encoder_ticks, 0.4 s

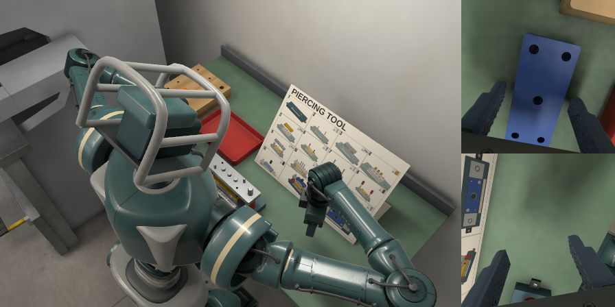R joints 109 71 -108 139 -86 86 -47, 301 -250 153, 0 0 -100, -92 -40 0, 66. L joints 96 69 -124 131 -108 68 -32, 312 271 23, 1 0 -100, 99 -12 1, 70. Torso joints 423. Base. Camera -225 -448 1160, 44 41 -80, 66 -75 -2
3288,2857,825,3629,1070,3026,1517,66,3139,2832,643,3541,816,2820,1688,70,423,0,0,2048

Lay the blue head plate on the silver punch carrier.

3288,2857,824,3629,1069,3026,1517,66,3131,2832,640,3537,807,2813,1688,70,423,0,0,2048
